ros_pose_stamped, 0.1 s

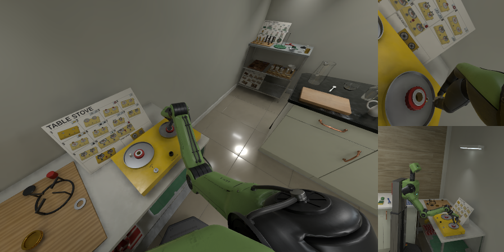R 664 -87 972, 26 -24 -93, 82 57 8, 0, tips 15 37 124, 16 58 126, 7 45 63, -10 43 56. Base. Head -18 48. Camera 126 -25 1515, 64 -21 -74, -31 -95 0
pose: {position: {x: 0.6642, y: -0.0874, z: 0.9719}, orientation: {x: 0.460, y: 0.869, z: -0.048, w: 0.175}}
gripper: {position: 0.0000}
thumb: {thumb_x: 0.0151, thumb_y: 0.0368, thumb_z: 0.1244}
index: {index_x: 0.0157, index_y: 0.0582, index_z: 0.1256}
middle: {middle_x: 0.0068, middle_y: 0.0449, middle_z: 0.0634}
ring: {ring_x: -0.0103, ring_y: 0.0428, ring_z: 0.0556}
base: {forward: 0.0000, left: 0.0000, turn_left: 0.000}
head: {pan: -0.315, tilt: 0.838}

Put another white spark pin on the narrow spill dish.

pose: {position: {x: 0.6753, y: -0.0841, z: 0.9614}, orientation: {x: 0.469, y: 0.865, z: -0.041, w: 0.173}}
gripper: {position: 0.0003}
thumb: {thumb_x: 0.0169, thumb_y: 0.0504, thumb_z: 0.1196}
index: {index_x: 0.0178, index_y: 0.0455, index_z: 0.1213}
middle: {middle_x: 0.0067, middle_y: 0.0449, middle_z: 0.0632}
ring: {ring_x: -0.0102, ring_y: 0.0420, ring_z: 0.0560}
